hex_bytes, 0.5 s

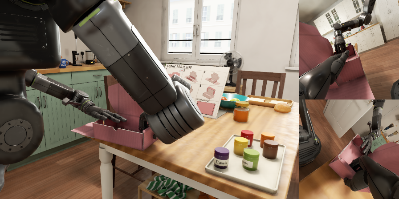R 11 319 779, 9 98 15, -92 2 39, 17, tips 16 34 124, 21 67 125, 4 64 125, -13 62 122, -27 62 109. L -189 343 860, 30 85 -42, -83 45 32, 28, tips 55 -104 75, 26 -141 101, 4 -154 101, -17 -145 98, -40 -122 86. Base. Camera 353, 0 22 97, 100 -1 0

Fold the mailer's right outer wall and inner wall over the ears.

800800800800800800FC38028177FA80080080080080080080080080080080080081682D84D8017C0821B4580080080080180080080080080080080080080D80B818800800800
